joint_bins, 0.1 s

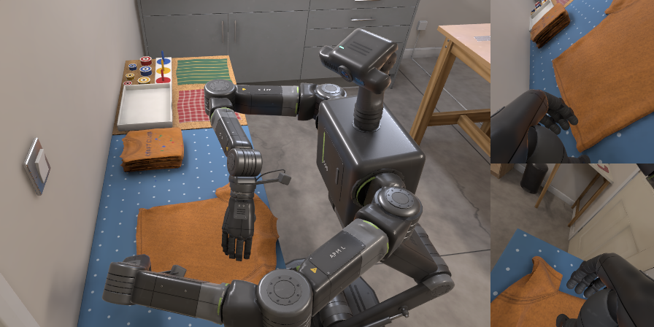R joints 97 14 -89 113 74 -57 28, 348 124 908, 0 0 -100, 24 97 0, 37, tips 15 22 124, 21 74 125, 4 75 125, -12 77 122, -27 79 109. L joints 97 34 -97 58 129 -69 -70, 601 185 873, 0 0 -100, -8 100 0, 44, tips 15 -17 125, 21 -75 126, 4 -76 125, -12 -76 122, -27 -79 109. Torso joints 223. Base. Camera 455 707 1714, -13 -74 -66, -99 15 2

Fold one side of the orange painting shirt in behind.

127 121 127 123 126 128 127 110 128 129 129 128 127 129 128 128 128 128 128 128 128 128 128 127 126 129 125 129 126 125 102 128 125 127 128 131 127 128 128 128 128 128 128 128 128 128 128 128 128 128
